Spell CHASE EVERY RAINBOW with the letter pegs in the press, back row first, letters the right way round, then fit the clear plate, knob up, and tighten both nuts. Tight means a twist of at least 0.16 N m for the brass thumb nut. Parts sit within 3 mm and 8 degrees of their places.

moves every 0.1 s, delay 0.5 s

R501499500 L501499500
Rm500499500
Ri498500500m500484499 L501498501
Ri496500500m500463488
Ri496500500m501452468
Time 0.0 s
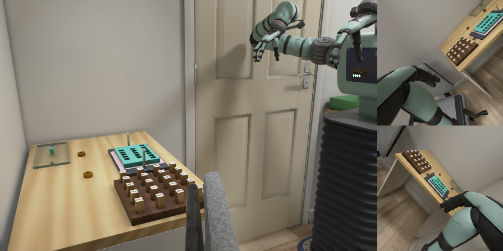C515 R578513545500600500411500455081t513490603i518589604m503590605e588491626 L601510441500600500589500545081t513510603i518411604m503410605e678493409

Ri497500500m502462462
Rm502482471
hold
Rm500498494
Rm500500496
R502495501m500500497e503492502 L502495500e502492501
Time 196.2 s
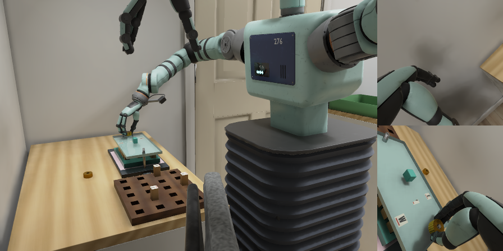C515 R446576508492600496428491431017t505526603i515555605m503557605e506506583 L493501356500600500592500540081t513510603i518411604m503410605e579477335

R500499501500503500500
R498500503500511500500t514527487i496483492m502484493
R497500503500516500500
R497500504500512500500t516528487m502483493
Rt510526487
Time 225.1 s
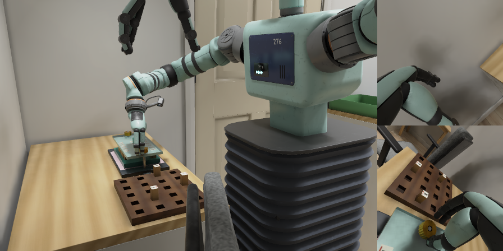C515 R467575458499600501510501400033t505514605i517559606m503559605e482528551 L492501357500600500592500540081t513510603i518411604m503410605e579477335

R468501494m499491498
R485500489i499493499
R508498483i500497499m500499500
R526498490
R535498501
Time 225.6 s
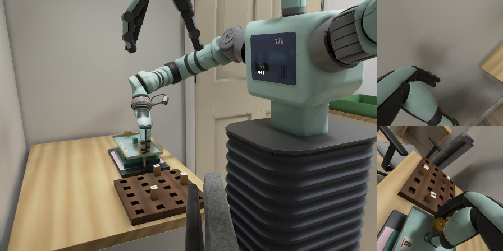C515 R467574464500600500511500401032t513520605i518563606m504566607e485526557 L494501356500600500592500540081t513510603i518411604m503410605e580477335

R530498513
R515498519t507507499
R493499515
R476500506t501501500
R467500499
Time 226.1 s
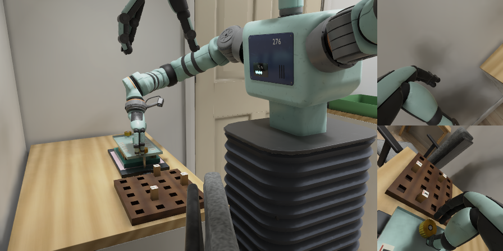C515 R467575459499600501510501401031t506515605i518559605m504559605e482528551 L492501357500600500592500540081t513510603i518411604m503410605e580477335

R469500495t499499500m499492498
R485500489m499495499
R507499483m500499500e496509485
R526498489
R536498500
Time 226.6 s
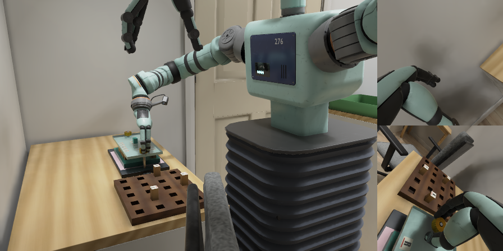C515 R467575464500600500511500401031t513520604i519563606m504566607e484526557 L493501356500600500592500540081t513510603i518411604m503410605e580477335

R529498513
R515498520t507508500
R493499516t502503500
R476499506
R467499498
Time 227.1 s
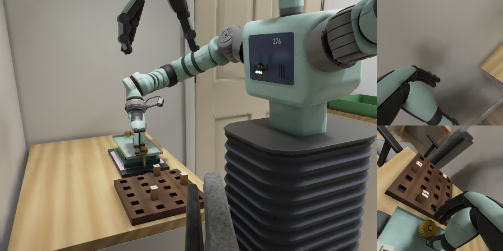C515 R467575459499600501510501401032t506514604i518559605m504559605e482528551 L492501357500600500592500540081t513510603i518411604m503410605e580476335

R468500494m499491498
R485500489m499495498
R507499483m500499499
R526498489
R536498500
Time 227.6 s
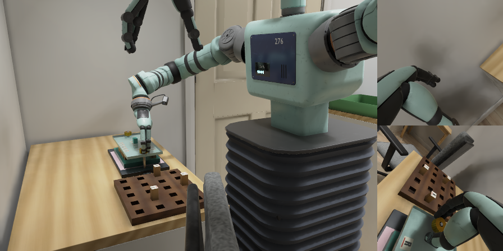C515 R467575464500600500511500401032t513520604i519563606m504566607e485526557 L493501356500600500592500540081t513510603i518411604m503410605e580477335

R530498513
R515498520t507508500m500500501
R493499515t502503500
R476500506
R468500499
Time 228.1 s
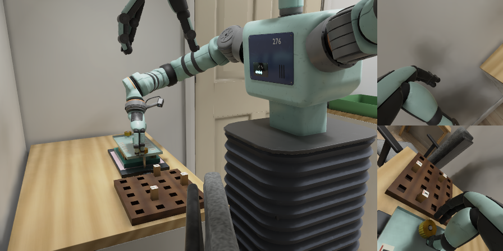C515 R467575459499600501510501400032t506514604i518559605m504559605e482527551 L492501357500600500592500540081t513510603i518411604m503410605e580477335

R469500495m499492498
R484500489m499495498
R506499483m500499499
R526498489
R534498499
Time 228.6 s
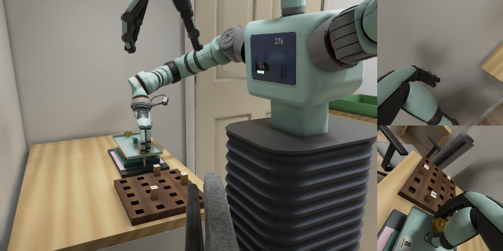C515 R467575464500600500511500401031t513520605i519562606m504566607e484525557 L493501356500600500592500540081t513510603i518411604m503410605e580477335

R517499507
R496499510t510508500
R491499508t505506499
Rt501502499
Rt499500500
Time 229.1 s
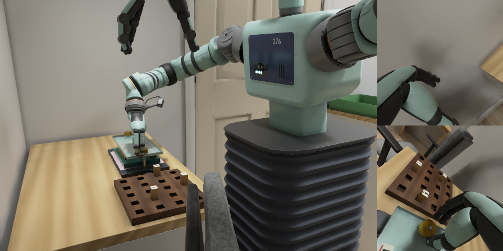C515 R467575459499600501510501400031t505515604i518559605m504559605e481527551 L492501357500600500592500540081t513510603i518411604m503410605e580477335

R500499500
Rt499501500i500498500m500498500
R501498501t500507500i500493500m500493500
R500498502t500505500i500495500m500496500
Rt500508498i500496499m500499499
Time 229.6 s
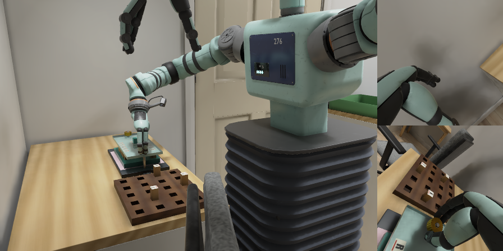C515 R467575462500600500510500400025t514521604i518559605m504559605e483526554 L493501357500600500592500540081t513510603i518411604m503410605e580477335

Rt501518494i499488496m500496498
Rt503529487i499481492m500491496
R500498501500502500500i499480492
R500498501500511500500t503529487i499478491m500489496e504504503
R501498500500520500500
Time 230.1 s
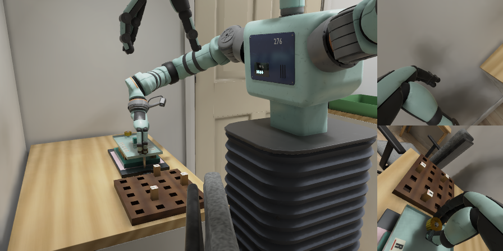C515 R467575462500600500510500401021t513523605i518557606m504556605e483526554 L493501357500600500592500540081t513510603i518411604m503410605e580477335

R501498500500523500500
R500498501500521501500i498479492
R499498501499513501500t506526489i498482494m501491497
Rt508529487i498480492m501489496
R499498501500502500500
hold
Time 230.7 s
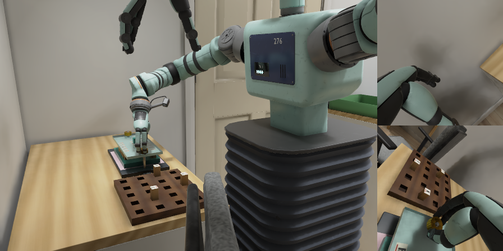C515 R467575462500600501494501400017t512526604i519556605m503555604e484527555 L493501357500600500592500540081t513510603i518411604m503410605e580476335

Rt509529486
R499498501500502500500
R499498501500509500500
R499498501500516501500
R499498501500512501500t510529486
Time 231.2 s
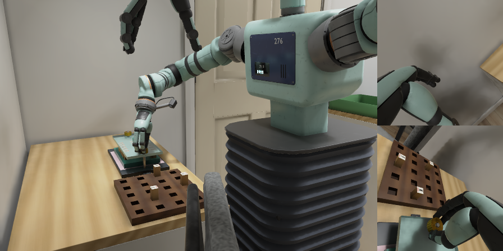C515 R467575462500600500474500404017t509526604i518555605m504556605e486529556 L493501357500600500592500540081t513510603i518411604m503410605e579477335

hold
hold
R498498501500510500500t512530486
R499498501500518500500
R499498501500513501500
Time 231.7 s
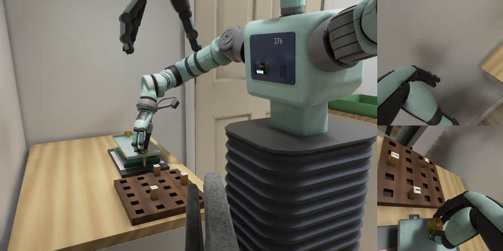C515 R467575462500600500462500408017t509526604i518555605m504556605e486530556 L493501357500600500592500540081t513510603i518411604m503410605e579477335

hold
R498498502t513530485
hold
R498498502500503500500
R499498502500511500500
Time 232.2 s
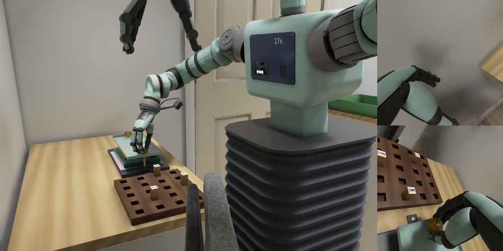C515 R467575461500600500447500415017t509526604i518555605m504556605e487532555 L493501357500600500592500540081t513510603i518411604m503410605e579477335

R499498501500517500500
R499498501500512501500t513530485i498480492
R498498502500505501500
hold
Rt515531485m500488495
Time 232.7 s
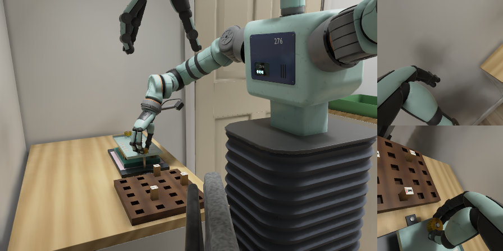C515 R467575461500600500444500417017t510526604i519555605m504556605e487533555 L493501357500600500592500540081t513510603i518411604m503410605e579477335

Rt512524491i498485495m500491497
Rt504509498i499495499m500497499
Rt500499500i500501500m500501500
Rt499499500m500502500
Rt499499499i500501499m500503500
Rt499498499i500501499m500503500
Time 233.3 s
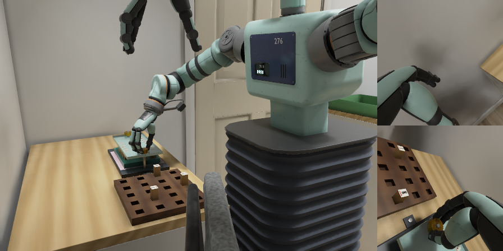C515 R467575461500600500432500427018t509525604i518554605m504556605e488536553 L493501356500600500592500540081t513510603i518411604m503410605e579477335

Rt500494500i500505500m500506500
Rt502488500i500513500m500511500
Rt503489501i499512501m500509500
Ri499507500
Ri499501500
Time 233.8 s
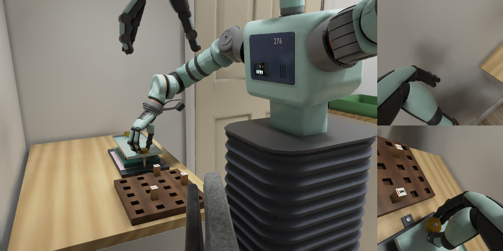C515 R466575462500600500431500428023t509522604i519557605m504558605e488536553 L493501357500600500592500540081t513510603i518411604m503410605e579477335

Rt501499500i500499500
R501497501
R500488501
R498476502500499500500
R492466507501494500500
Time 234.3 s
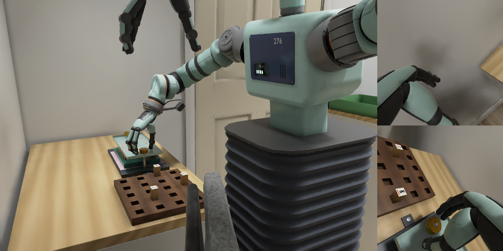C515 R467575462500600500431500428046t512510604i518569605m504568605e488536553 L493501357500600500592500540081t513510603i518411604m503410605e580476335

R485459512501488500500
R481457514500486499500
R479460515499486499500
R483468512499489500500
R489478508500492500500e499489504
R495488504
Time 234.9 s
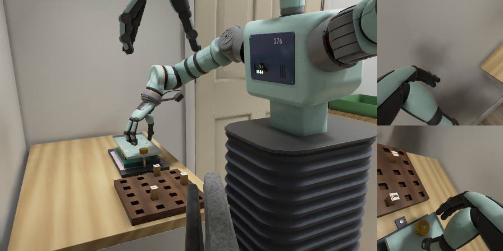C515 R465566463499600501434500425045t512510604i518568605m504568605e485529555 L493501357500600500592500540081t513510603i518411604m503410605e580476335

hold
R501498501
hold
hold
hold
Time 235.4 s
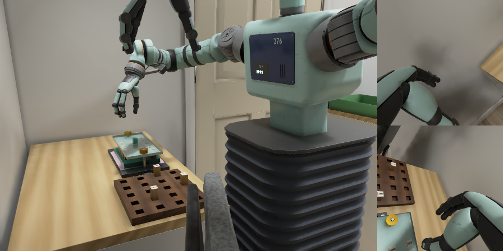C515 R455548469500600500453500412045t512510604i518568605m504568605e483514561 L493501357500600500592500540081t513510603i518411604m503410605e580477335

R501499501
hold
R502499501
hold
hold
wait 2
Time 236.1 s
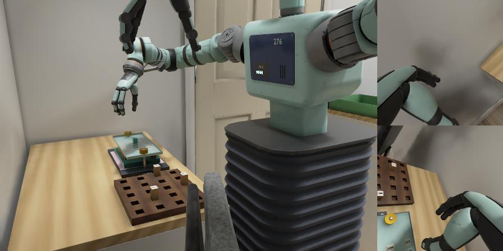C515 R455547470500600500453500412045t512510604i518568605m504568605e483513561 L493501357500600500592500540081t513510603i518411604m503410605e580477335

hold
hold
hold
hold
hold
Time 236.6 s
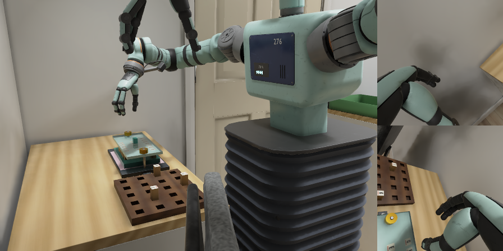C515 R455547470500600500453500412045t512510604i518568605m504568605e484513562 L493501357500600500592500540081t513510603i518411604m503410605e580477335

hold
hold
hold
hold
hold
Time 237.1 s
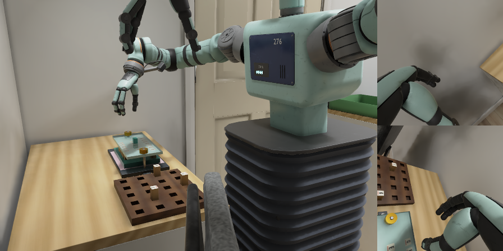C515 R455547470500600500453500412045t512510604i518568605m504568605e483513562 L493501357500600500592500540081t513510603i518411604m503410605e580477335

done
